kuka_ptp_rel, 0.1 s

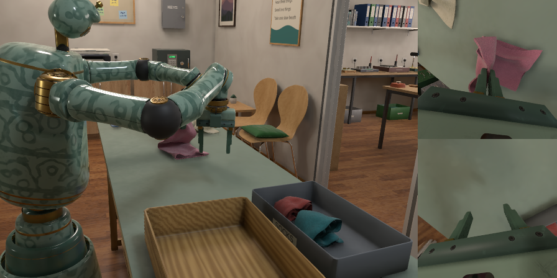R joints 94 50 -72 101 133 -127 25, 518 -263 133, 0 2 -100, 94 -35 -1, 70. L joints 104 15 -94 83 146 -145 137, 521 123 112, -8 41 -91, 19 -89 -42, 6. Torso joints 246. Base. Camera 148 -1268 469, 32 91 -28, 95 -32 2

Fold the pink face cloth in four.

R: PTP_REL {A1 -0.18, A2 -0.13, A3 -0.04, A4 0.02, A5 -0.21, A6 0.10, A7 0.05}
L: PTP_REL {A1 0.48, A2 -1.99, A3 -2.06, A4 -1.93, A5 -0.40, A6 1.60, A7 -1.31}
L: GRIP(7.0)
SET_torso({t1 1.4})
